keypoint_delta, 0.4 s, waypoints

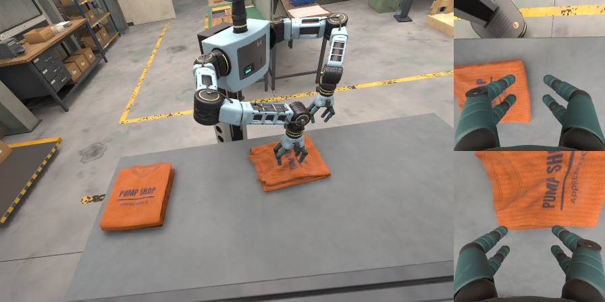R 167 678 588, -7 100 0, 99 7 12, 68, tips 18 -41 131, 19 43 131, -19 45 131, -19 -42 131. L 359 683 835, -8 100 -1, 100 8 5, 42, tips 19 29 131, 19 -29 131, -19 -30 131, -19 30 131. Base. Camera 1635, -10 71 70, 99 13 0

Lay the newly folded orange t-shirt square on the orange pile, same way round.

R590494523508498500481500497t500507500i500492500m500494500r500507500 L483495489489500501499499497t500500500i500500500m500501500r500499500 B500500500
